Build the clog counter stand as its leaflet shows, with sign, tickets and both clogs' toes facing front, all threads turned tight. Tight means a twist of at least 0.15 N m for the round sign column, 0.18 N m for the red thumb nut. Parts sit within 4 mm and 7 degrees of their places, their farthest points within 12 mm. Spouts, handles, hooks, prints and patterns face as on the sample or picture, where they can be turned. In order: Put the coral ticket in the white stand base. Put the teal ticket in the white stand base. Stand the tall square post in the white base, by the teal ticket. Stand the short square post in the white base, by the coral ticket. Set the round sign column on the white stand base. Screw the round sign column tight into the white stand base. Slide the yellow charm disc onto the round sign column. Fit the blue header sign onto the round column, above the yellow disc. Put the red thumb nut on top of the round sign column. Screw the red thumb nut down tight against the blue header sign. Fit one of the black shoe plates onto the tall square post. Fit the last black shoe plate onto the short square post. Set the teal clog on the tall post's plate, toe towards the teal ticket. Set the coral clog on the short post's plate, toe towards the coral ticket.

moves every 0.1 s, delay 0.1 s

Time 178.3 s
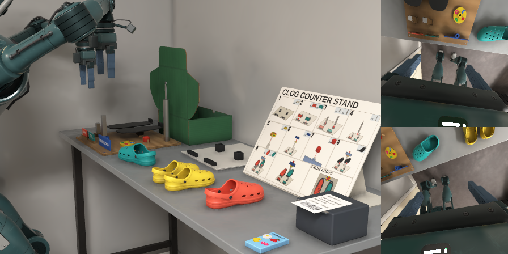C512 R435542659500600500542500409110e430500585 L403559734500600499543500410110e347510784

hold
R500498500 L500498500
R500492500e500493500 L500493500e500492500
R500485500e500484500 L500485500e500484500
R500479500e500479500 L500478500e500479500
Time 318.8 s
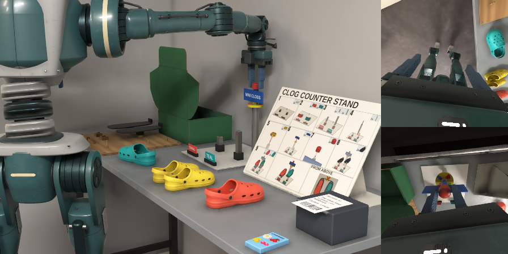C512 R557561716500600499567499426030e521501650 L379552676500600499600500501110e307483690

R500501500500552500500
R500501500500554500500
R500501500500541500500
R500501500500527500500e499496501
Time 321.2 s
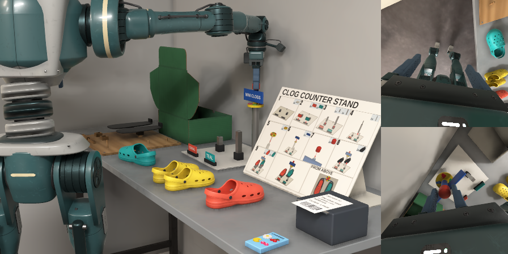C512 R557561715500600499494499400034e521500650 L379552676500600499600500501110e307483690

R500500500500443500500
R500500500500447500500
R500500500500467500500
R500500500500488500500
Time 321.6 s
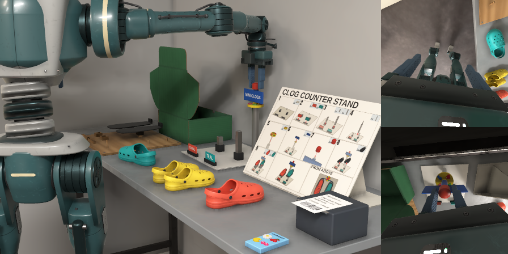C512 R557561716500600499569499428034e521501650 L379552676500600499600500501110e307483690

hold
hold
R500500500500523500490
R500500500500546500500
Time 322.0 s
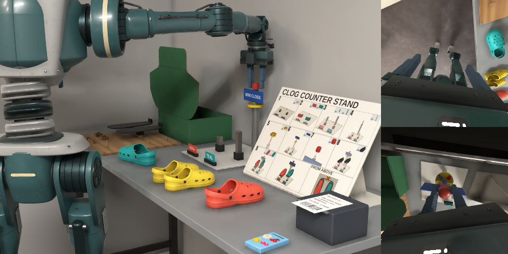C512 R557561716500600499576499436034e521501650 L379552676500600499600500501110e307483690

R500500500500556500500e499497500
R500500500500557500500
R500500500500557500500
R500500500500557500500
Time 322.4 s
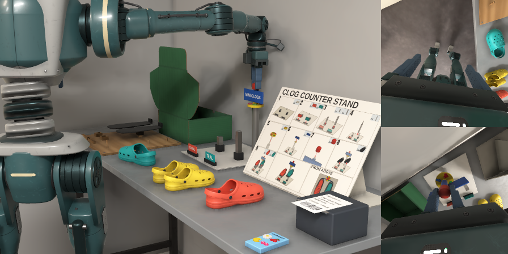C512 R557561716500600499512499401027e521500650 L379552676500600499600500501110e307483690

R500500500500556500500
R500500500500556500500
R500500500500557500500
R500500500500552500507
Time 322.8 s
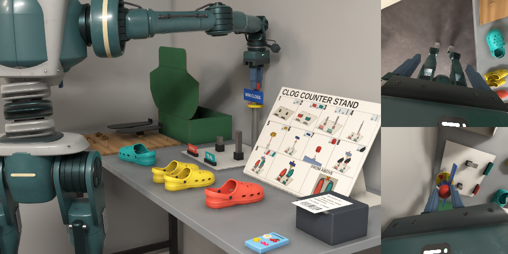C512 R557561715500600499435500424027e521500650 L379552676500600499600500501110e307483690

R500500500500526500500
R500500500500498500500
R500500500500483500500e499497500
R500500500500481500500
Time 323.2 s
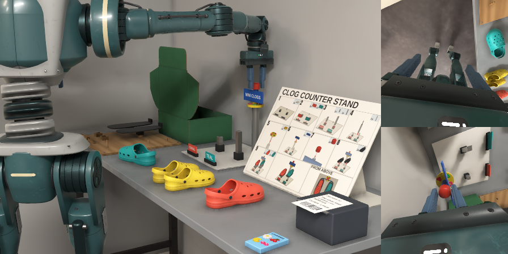C512 R557561716500600499410500456034e521501650 L379552676500600499600500501110e307483690

R500500501500481500500
R500501500500478500500
R500500500500466500500
R500500500500452500500
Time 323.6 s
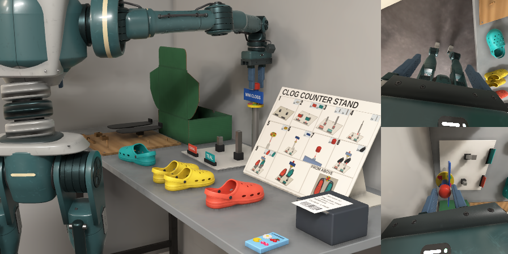C512 R557561716500600499427500431034e521500650 L379552676500600499600500501110e307483690

R500500500500445500500
R500500500500444500500
R500500500500444500500
R500500500500443500500
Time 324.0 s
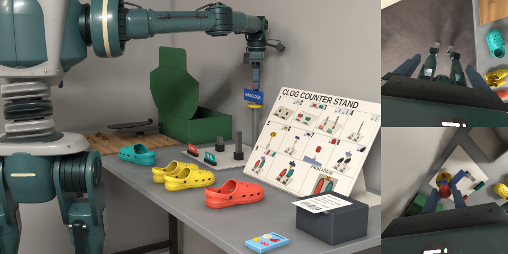C512 R557561716500600499494499400034e521501650 L379552676500600499600500501110e307483690

R500500500500443500500e499498501
R500500500500451500491
R500500500500490500500
R500500500500532500500
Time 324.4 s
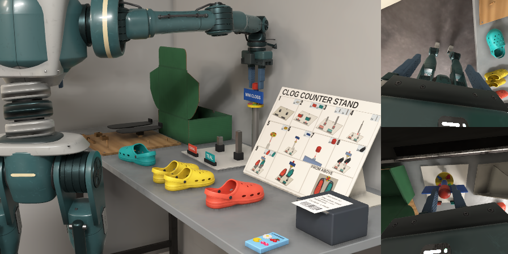C512 R557561716500600499568499426029e521500650 L379552676500600499600500501110e307483690

R500500500500553500500
R500500500500556500500
R500500500500556500500
R500500500500554501500
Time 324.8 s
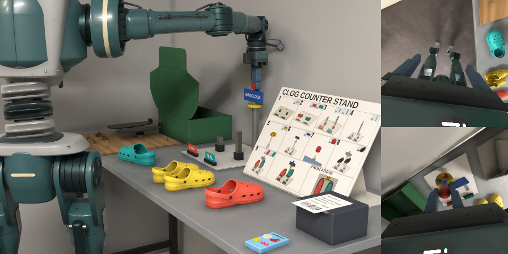C512 R557561716500600499512499401027e521501650 L379552676500600499600500501110e307483690

R500500500500542501500
R500500500500528500500e499496500
R500500500500520500500
R500500500500518500500
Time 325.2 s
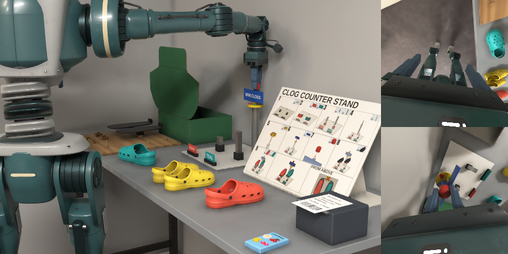C512 R557561715500600499452499412027e521500650 L379552676500600499600500501110e307483690

R500500500500518500500
R500500500500521500500
R500500501500534500500
R500500501500541500507
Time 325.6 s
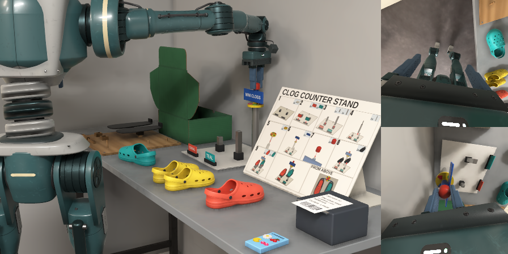C512 R557561715500600500429500429027e521500650 L379552676500600499600500501110e307483690

R500500500500509500500
R500500500500468500500
R500500500500447500500
R500500500500444500500
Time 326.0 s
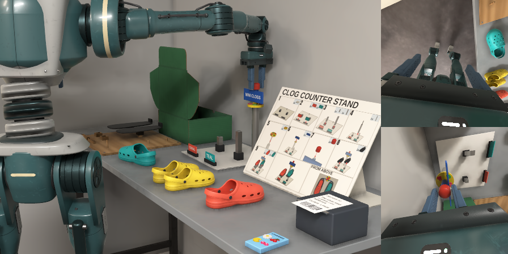C512 R557561716500600499422500437034e521500650 L379552676500600499600500501110e307483690

R500500500500443500500
R500501500500443500500
R500500500500444500500
R500500500500443500500e500497500 Le500501500
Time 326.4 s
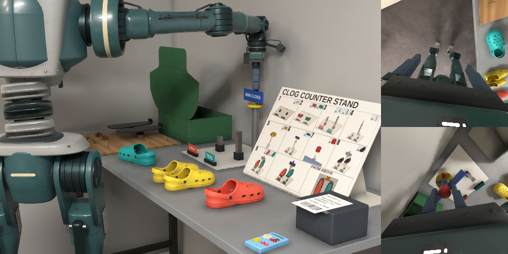C512 R557561716500600499495499400034e521501650 L379552676500600499600500501110e307483690

R500500500500443500500
R500500500500451500491
R500500500500490500500
R500500500500532500500
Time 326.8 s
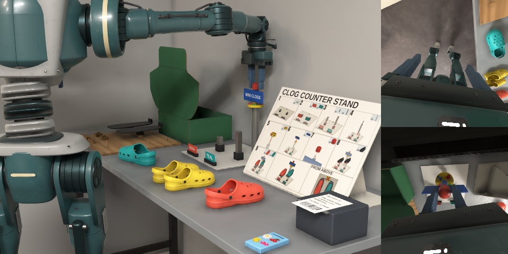C512 R557561716500600499568499426034e521500651 L379552676500600499600500501110e307483690

R500500500500553500500
R500500500500556500500
R500500500500556500500
R500500500500557500500
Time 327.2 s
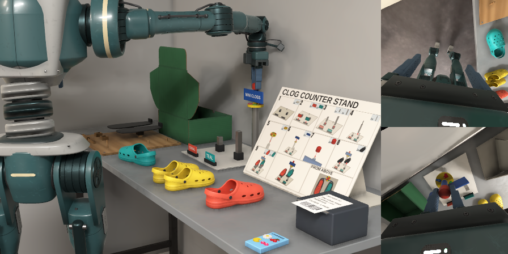C512 R557561716500600499512499401027e521501650 L379552676500600499600500501110e307483690

R500500500500557500500e499496500
R500500500500557500500
R499500500500556500500
R500500501500549500507
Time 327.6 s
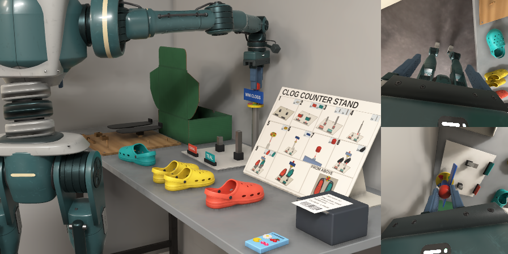C512 R557561715500600499434500425027e521500650 L379552676500600499600500501110e307483690

R500500501500510500500
R500500500500469500500
R500500499500448500500
R500501500500443500500
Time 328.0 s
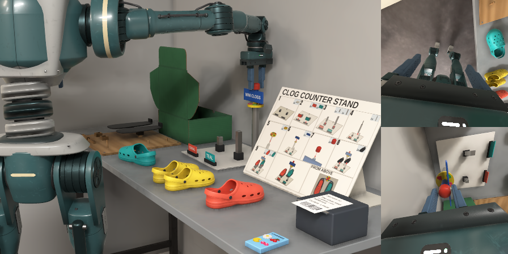C512 R557561716500600499422500437034e521500650 L379552676500600499600500501110e307483690

R500500500500443500500
R500500500500444500500
R500500500500444500500
R500500500500443500500
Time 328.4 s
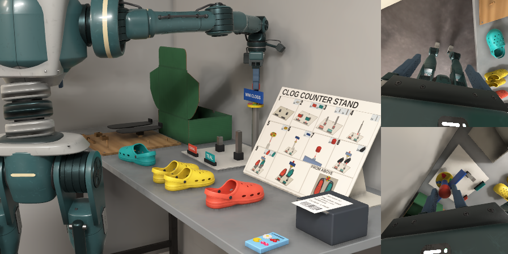C512 R557561716500600500494500400034e521501650 L379552676500600499600500501110e307483690

R500500500500443500500e499497502
R500500500500447500500
R500500500500467500500
R500501500500488500500
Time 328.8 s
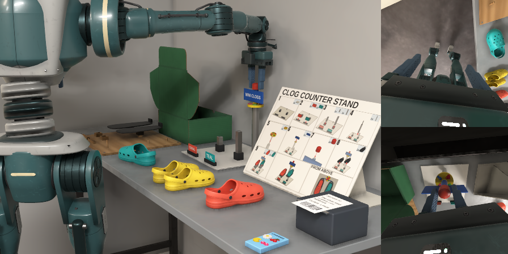C512 R557561716500600499569500428034e521500650 L379552676500600499600500501110e307483690

R500500500
hold
R500500500500504500490
R500500500500523500500
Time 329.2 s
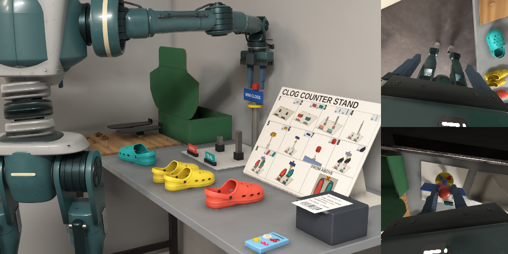C512 R557561716500600499576500436034e521500650 L379552676500600499600500501110e307483690

R500500500500544500500
R500500500500554500500
R500500500499556500500
R500500500499557500500
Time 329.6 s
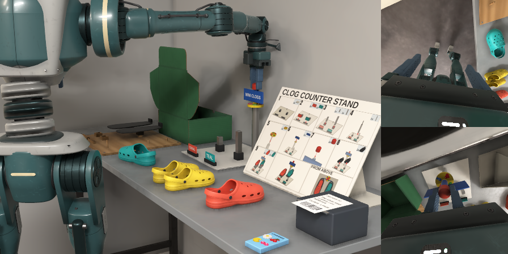C512 R557561716500600500533500406027e521501650 L379552676500600499600500501110e307483690

R500500500500557500500
R500500500500557500500
R500500500500554500500e499497502
R500500500500541500500
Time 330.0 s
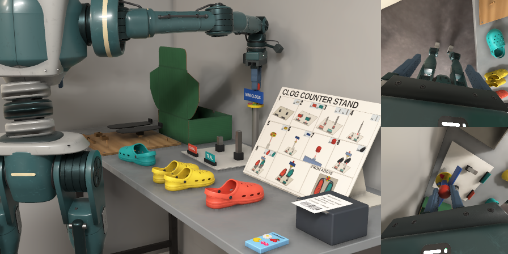C512 R557561716500600499451499413027e521501650 L379552676500600499600500501110e307483690

R500500500500527500500
R500500500500520500500
R500500500500519500500
R500500500500519500500
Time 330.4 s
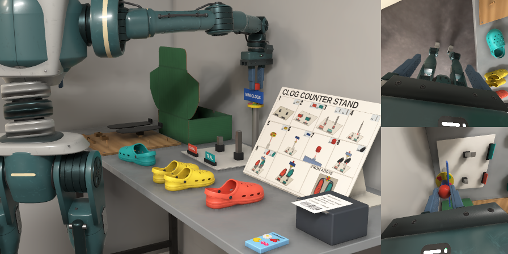C512 R557561716500600499417500445027e521500650 L379552676500600499600500501110e307483690

R500500500500513500508
R500500500500487500500
R500500500500460500500
R500500500500446500500
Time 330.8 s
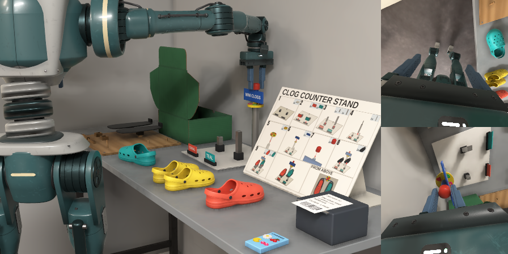C512 R557561715500600499412500452035e521500650 L379552676500600499600500501110e307483690

R500500500500443500500
R501500500500443500500
R500500500500444500500
R500500500500444500500e499498501
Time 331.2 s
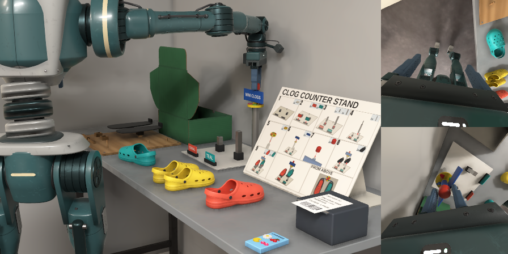C512 R557561716500600499475499403035e521501650 L379552676500600499600500501110e307483690

R500500500500443500500
R500500500500443500500
R500500500500451500490
R500500500500490500500
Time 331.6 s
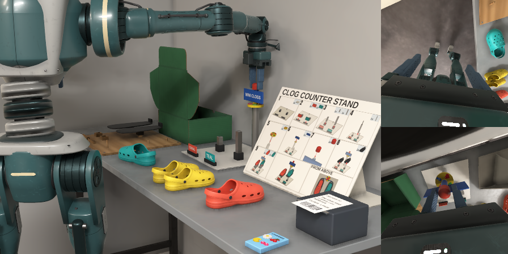C512 R557561716500600499555499416035e521501650 L379552676500600499600500501110e307483690

R500500500500532500500
R500500500500553500500
R500500500500556500500
R500500500500556500500e499497501
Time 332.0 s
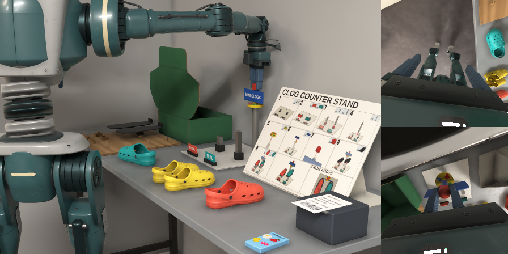C512 R557561716500600499533499406027e521501650 L379552676500600499600500501110e307483690

R500500500500557500500
R500500500500557500500
R500500500500554500500
R500500500500542500500
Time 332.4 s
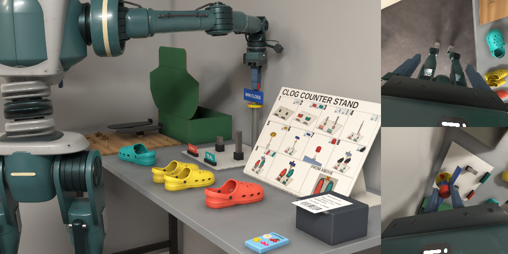C512 R557561715500600499452500412027e521500650 L379552676500600499600500501110e307483690

R500500500500528500500
R500500501500520500500
R500500501500518500500
R500500501500518500500
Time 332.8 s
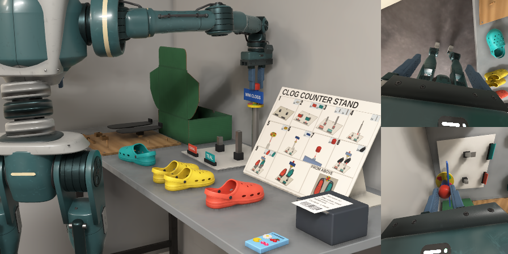C512 R557561715500600499417500445027e521500650 L379552676500600499600500501110e307483690

R500500500500516501507
R500500500500503501500
R500501500500489500500
R500501500500482500500
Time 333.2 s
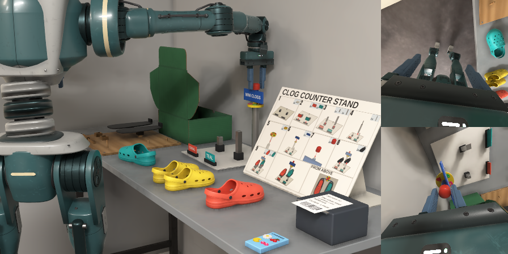C512 R557561716500600500408500461034e521501650 L379552676500600499600500501110e307483690

R500500500500481500500
R500500500500481500500
R500500500500479500500
R500500500500466500500
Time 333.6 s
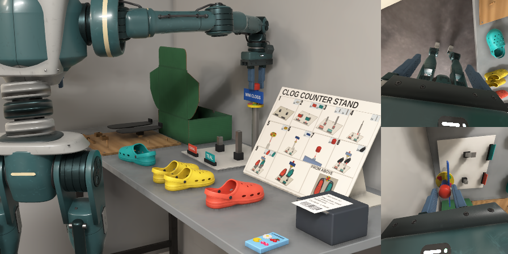C512 R557561716500600499422500438034e521501650 L379552676500600499600500501110e307483690

R500500500500452500500e500497501 Le500500499
R500500500500445500500
R500499500500444500500
R500500500500443500500
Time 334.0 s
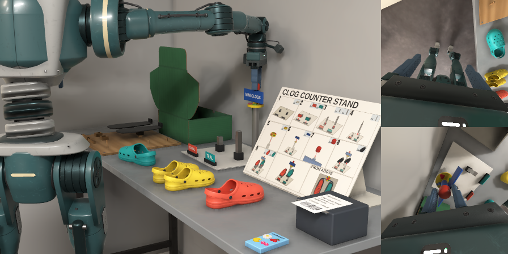C512 R557561716500600499474499403034e521500651 L379552676500600500600500501110e307483690

R500500500500443500500
R500500500500443500500
R500500500500451500490
R500500500500490500500
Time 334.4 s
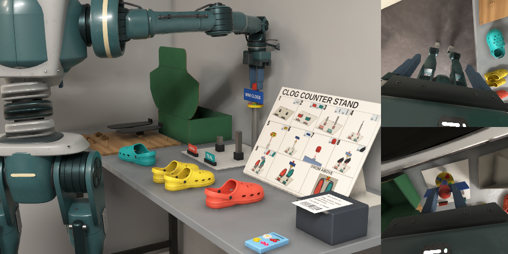C512 R557561716500600499555499416034e521501651 L379552676500600500600500501110e307482690

R500500500500532500500
R500500500500553500500
R500500500500557500500e500496499 Le500500500
R500500500500557500500
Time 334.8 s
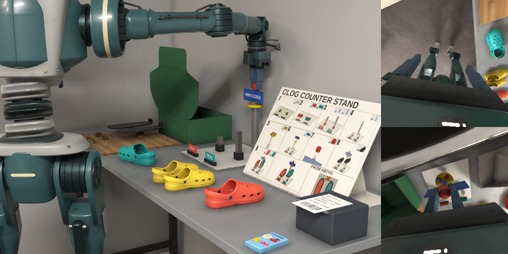C512 R557561716500600499533499406027e521501651 L379552676500600499600500501110e307483690

R500500500500556500500
R500500500500556500500
R500500500500557500500
R500500500500557500500
